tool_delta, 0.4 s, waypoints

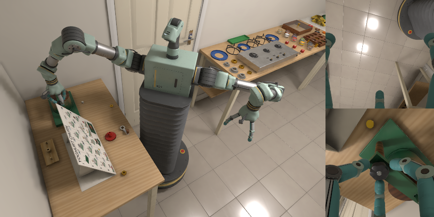R -557 930 876, 0 100 0, -67 0 74, 38, tips 0 -27 147, 23 14 147, -23 13 147. L 476 826 661, 0 100 -1, -97 0 23, 142, tips 0 82 147, 71 -41 147, -71 -41 147. Base. Camera 1113, 5 73 68, 100 -7 0

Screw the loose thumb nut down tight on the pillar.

R502500500500500499499t500500500i499500499m500500500 L501500500500500500500
